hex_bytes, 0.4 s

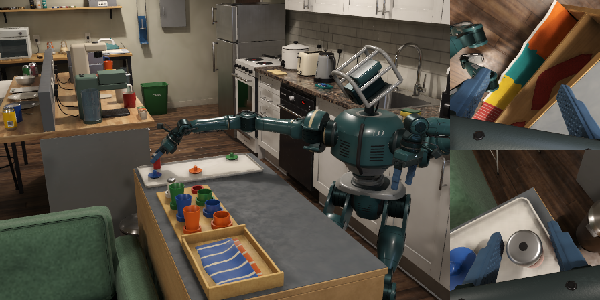R -345 757 2108, -71 70 -2, -3 0 100, 53. L 582 647 1504, -12 99 0, -75 -9 -65, 80. Base. Camera 811, -1 32 95, 100 2 0

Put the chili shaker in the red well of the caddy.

7D980183C80080080083E800800800800800800455800800800
